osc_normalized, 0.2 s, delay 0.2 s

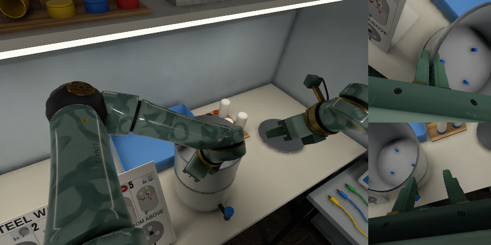R 457 -37 383, 52 25 -82, 44 -90 1, 44. L 413 191 253, 28 34 -90, 88 -46 10, 5. Base. Camera 49 204 784, 72 2 -69, 6 -100 3

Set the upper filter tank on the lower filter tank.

[0.000, 0.000, 0.000, 0.000, 0.000, 0.000, 0.20, 0.000, -0.001, 0.025, 0.000, 0.000, 0.000, 1.00, 0.000, 0.000, 0.000]
